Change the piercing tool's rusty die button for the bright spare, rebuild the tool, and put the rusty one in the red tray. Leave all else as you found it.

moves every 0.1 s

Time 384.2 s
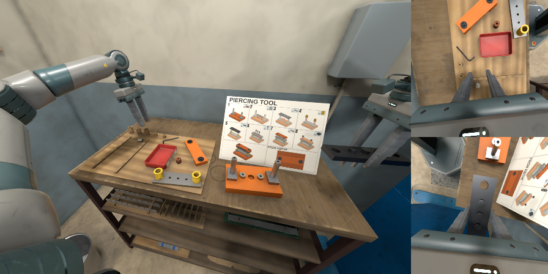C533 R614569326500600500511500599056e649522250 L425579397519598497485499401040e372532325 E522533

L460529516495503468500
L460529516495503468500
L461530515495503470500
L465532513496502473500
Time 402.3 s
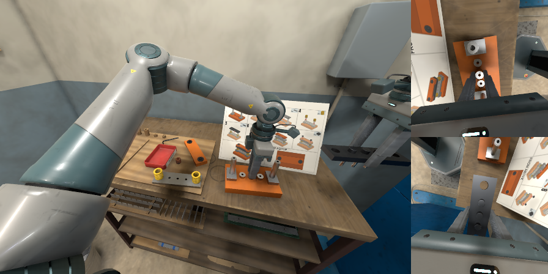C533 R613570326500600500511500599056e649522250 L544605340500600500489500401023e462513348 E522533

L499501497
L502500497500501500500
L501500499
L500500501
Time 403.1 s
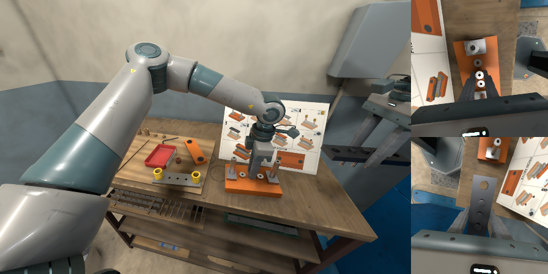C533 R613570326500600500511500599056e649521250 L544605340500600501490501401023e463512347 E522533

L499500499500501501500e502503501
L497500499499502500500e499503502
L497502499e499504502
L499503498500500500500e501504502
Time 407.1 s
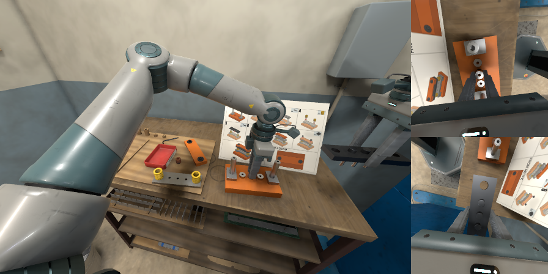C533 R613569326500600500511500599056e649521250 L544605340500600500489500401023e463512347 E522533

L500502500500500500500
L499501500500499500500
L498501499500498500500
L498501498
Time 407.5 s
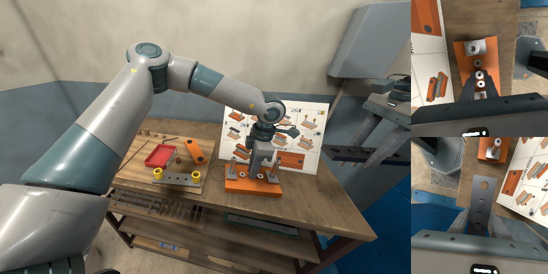C533 R613570326500600500511500599056e649522251 L544605341500600500490500401023e463512348 E522533

L499501499501500500500
L500501500500502500500
L499501500
L498501499
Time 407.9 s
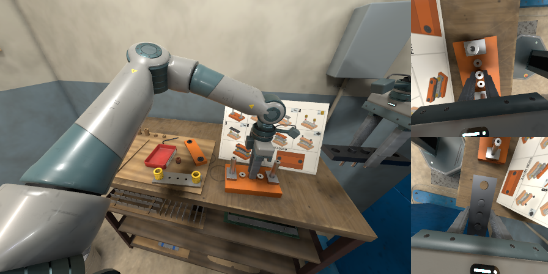C533 R613570326500600500511500599056e649522251 L544605341500600500488500401023e463513348 E522533

L499501499500500500500
L500502499501498500500
L499503499
L499504499501500500500
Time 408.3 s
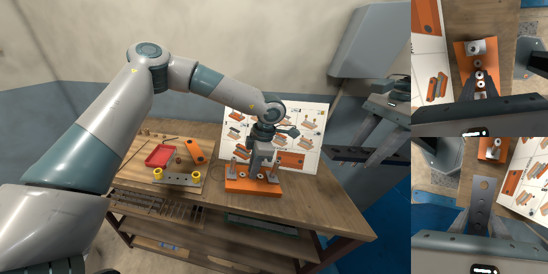C533 R613570326500600500511500599056e649522251 L544605341500600500490500401023e463512348 E522533

hold
hold
hold
L498501501500499501500
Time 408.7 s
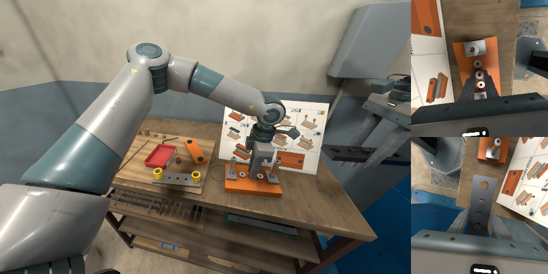C533 R613570326500600500511500599056e649522251 L544605341501600500489501401023e463513348 E522533

L498499501
L497499502500498501500
L496499501500499500500
L495499500501501500500
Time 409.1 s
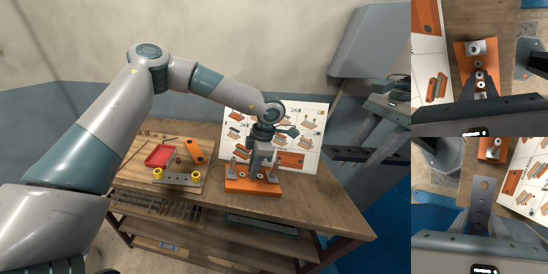C533 R613570326500600500511500599056e649522251 L544605341500600499490499400023e463513348 E522533

L495499499501502500500
L496499498
L498500497
L500500497500500501500
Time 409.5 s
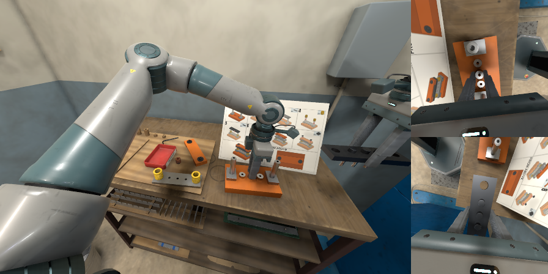C533 R613570326500600500511500599056e649521250 L544605340501600500489500401023e462513348 E522533

L501500498500498501500
L501500500
L500501501
L499501501500500500500
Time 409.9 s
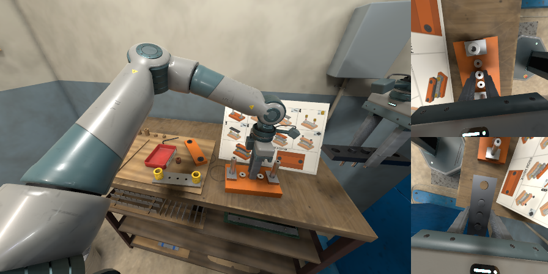C533 R613569326500600500511500599056e649521250 L544605341500600500490500400023e463513348 E522533

L498502499
L498502499501501500500
hold
L498502499
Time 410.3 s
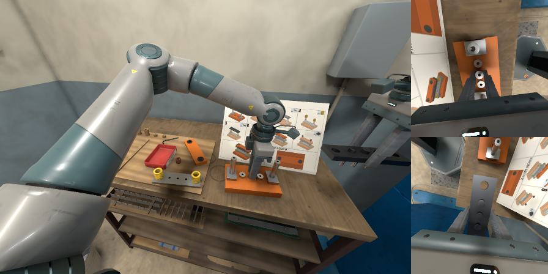C533 R613570326500600500511500599056e649522251 L544606341500600500489500401023e463513348 E522533

hold
hold
L498500499
L498498499
L498497499
L498496499
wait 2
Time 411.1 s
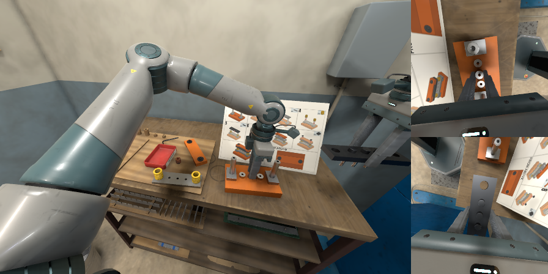C533 R613570326500600500511500599056e649521250 L544605340500600500489500401023e462513348 E522533

hold
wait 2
L500500499
L499501498
L498501499500499500500
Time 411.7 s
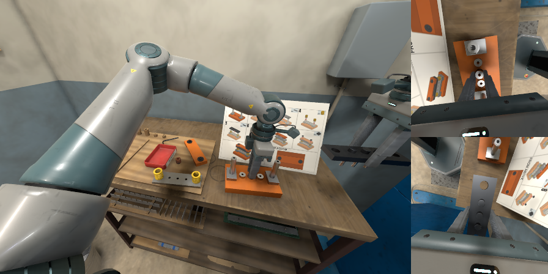C533 R613569326500600500511500599056e649521250 L544605341500600501489501401023e463513348 E522533

L498502499
L498502498499500500500
L499502497499502500500
L500502498
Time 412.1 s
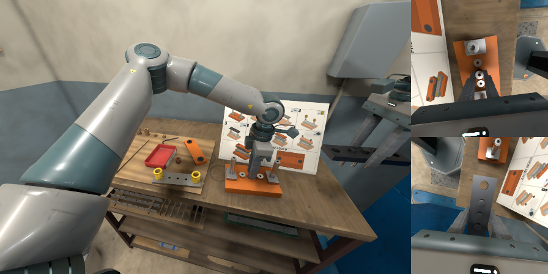C533 R613570326500600500511500599056e649522251 L544605341500600500489500401023e462513348 E522533

L500502500
L499502499500499501500
L498502498
L499502498501498500500
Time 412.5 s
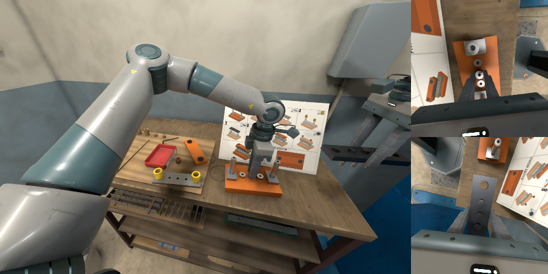C533 R613570326500600500511500599056e649522251 L544605341500600500489500401023e462513348 E522533

L500502498
L499502499500500500500
L498502500500502500500
L498503500e501502501
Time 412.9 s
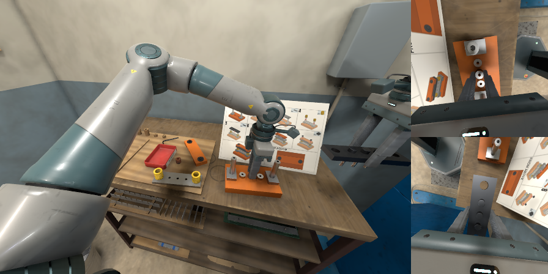C533 R613570326500600500511500599056e649522251 L544605341500600500489500401023e462513348 E522533

L498504499500500500500
hold
hold
L498504499500500501500
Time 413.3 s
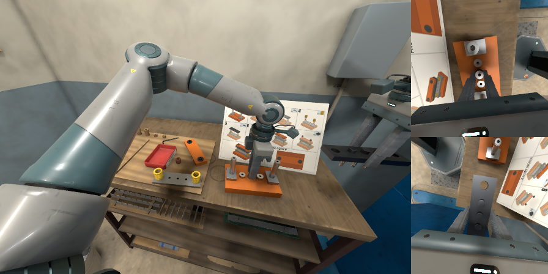C533 R613570326500600500511500599056e649522251 L544605341501600500489500401023e462513348 E522533

hold
L498503499
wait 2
L498500499
L498498499
L498496499
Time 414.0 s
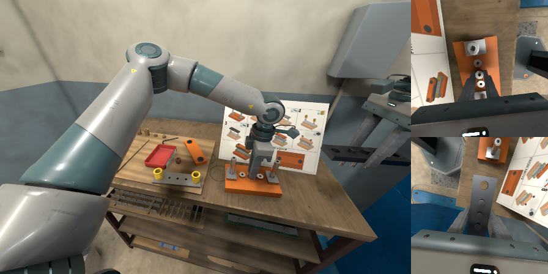C533 R613570326500600500511500599056e649522251 L544605341500600500489500401023e463513348 E522533

hold
L499496499
hold
hold
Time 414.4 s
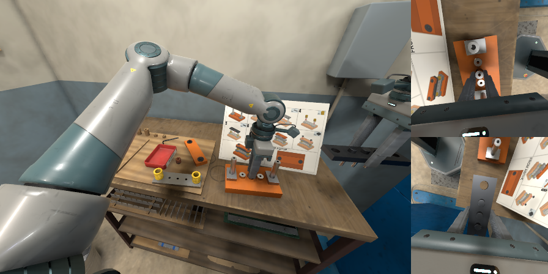C533 R613570326500600500511500599056e649522250 L544604341500600500489500401023e463512347 E522533

hold
hold
L500498498500500494500
L500498498499500488500
L500498498498500483500
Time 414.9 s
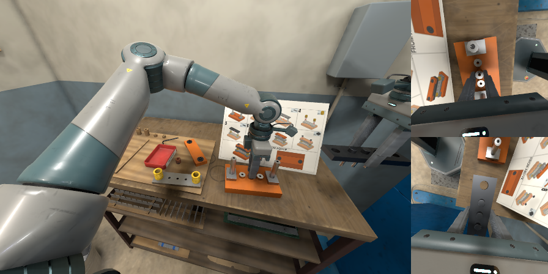C533 R613570326500600500511500599056e649522250 L544604341506600500489500401023e460512348 E522533

L500499498498500482500
L500499498498500486500
hold
hold
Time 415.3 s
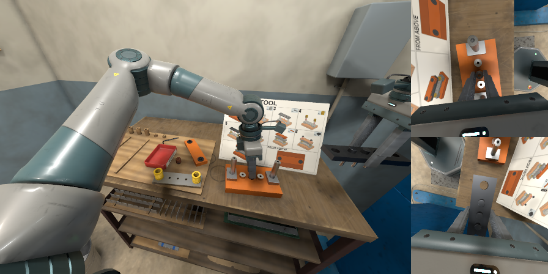C533 R613570326500600500511500599056e649522250 L544604340520598498489500401023e449516350 E522533

hold
hold
hold
L499501498
L499502499
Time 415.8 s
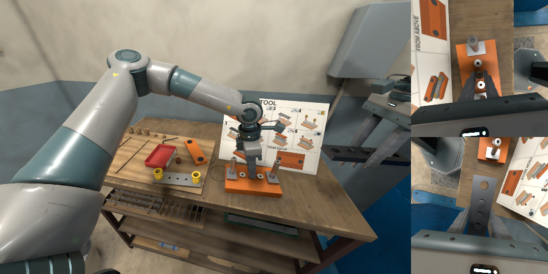C533 R613570326500600500511500599056e649522250 L544604340521598497489500401023e449516351 E522533

L500503499
L500502500
L499501499
L499500498
